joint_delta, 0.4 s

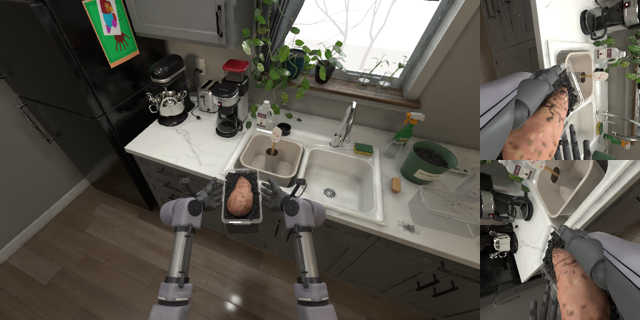R joints 31 -8 76 36 -59 87, 699 -46 1176, 36 93 3, 61 -21 -77, 30, tips 56 104 74, 30 143 97, 5 154 102, -20 144 98, -44 121 86. L joints 31 -11 76 34 -58 87, 699 31 1177, 36 -93 2, -60 -21 77, 30, tips 56 -104 75, 30 -143 97, 5 -154 101, -20 -145 96, -44 -123 84. Torso joints 759. Base. Head 0 46. Camera 239 0 1793, 69 0 -72, 0 -100 0

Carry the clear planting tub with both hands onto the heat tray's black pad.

R509494479575524490497t501500500i500500500m500498502r503473520l505479517 L510494480576526489499t501500500i500500500m500503504r503528521l505520517 T501 B492499471
